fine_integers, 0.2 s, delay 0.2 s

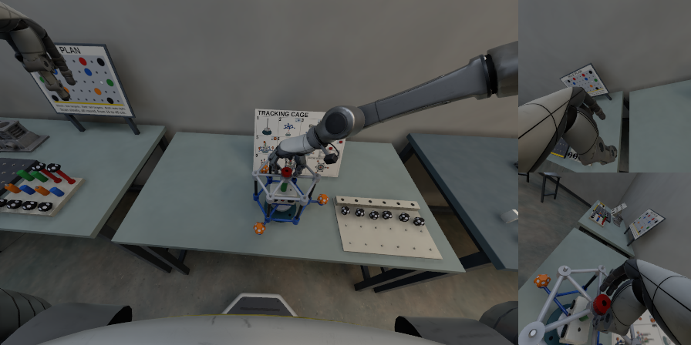R 523 -74 1027, 0 0 -100, 31 95 0, 46, tips 14 20 134, 25 82 135, 7 83 135, -11 44 70. L 502 420 1311, 0 0 -100, -87 -49 0, 35, tips 13 -16 134, 16 -87 136, 7 -47 80, -11 -43 71. Base. Camera 131 6 1485, 64 2 -77, 3 -100 0
52254,-7372,102717,4973,31014,-31,4623,1352,1979,13409,2539,8178,13509,698,8265,13486,-1064,4384,7009,50214,41984,131145,-27137,15824,-37,3483,1287,-1561,13368,1579,-8655,13552,685,-4672,7984,-1106,-4338,7102,0,0,0

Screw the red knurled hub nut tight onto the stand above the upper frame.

52391,-7664,102713,-7702,30509,48,4607,1364,1967,13365,2528,8187,13511,654,8250,13471,-1067,4350,7120,50307,41706,131203,-27130,15817,-16,3494,1299,-1532,13371,1628,-8705,13552,687,-4679,7967,-1106,-4357,7068,-4,16,0
